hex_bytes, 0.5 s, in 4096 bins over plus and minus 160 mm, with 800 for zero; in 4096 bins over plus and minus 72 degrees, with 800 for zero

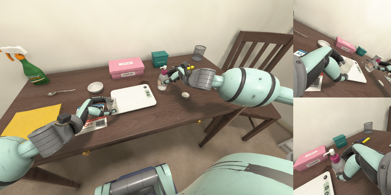R 97 352 469, -71 64 29, 39 1 92, 43, tips 14 16 124, 24 75 126, 6 73 125, -10 42 56. L -146 364 296, 81 43 40, 45 -1 -89, 34, tips 15 -20 124, 23 -69 126, 6 -70 125, -10 -43 56. Camera 447, 0 72 69, 100 0 0

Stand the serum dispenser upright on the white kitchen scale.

BD44DBA70871800792B48800800800800800800800800800800800800800800800800800800CB4800800800800800800800800800800800800
